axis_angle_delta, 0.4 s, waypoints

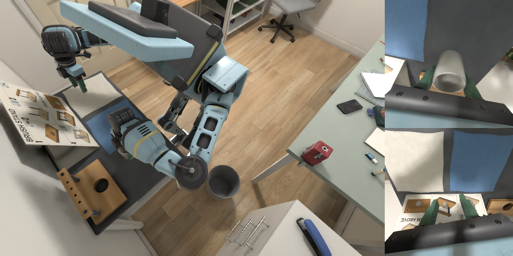R 434 -271 943, 15 3 -99, -20 98 0, 50. L 474 80 837, 28 0 -96, 0 100 0, 59. Base. Camera 497 475 1567, -38 -32 -87, -69 72 3

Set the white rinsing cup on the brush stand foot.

right position: 0.0 0.0 0.0
left position: 9.1 1.0 -0.2; rotation: -0.35 -0.92 -0.17 0.4; gripper: 4.9
base: 0.0 0.0 0.0
